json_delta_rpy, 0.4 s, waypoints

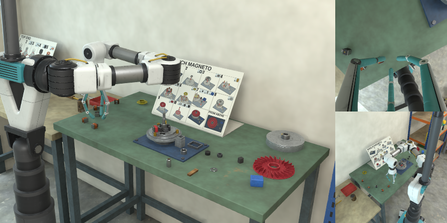R 345 -83 79, 1 -2 -100, -93 -36 0, 39, tips 0 -26 199, 22 13 199, -22 13 199. Base. Camera -921 -1222 791, 79 49 -38, 53 -85 1

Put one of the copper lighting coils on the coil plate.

{"arm": {"position": {"x": 5.2, "y": 48.2, "z": -36.2}, "rotation": {"roll": 0.9, "pitch": 0.7, "yaw": 24.0}, "thumb": {"thumb_x": 0.0, "thumb_y": -0.8, "thumb_z": -0.1}, "index": {"index_x": -1.2, "index_y": -0.3, "index_z": 0.0}, "middle": {"middle_x": 0.0, "middle_y": 0.4, "middle_z": -0.1}}}
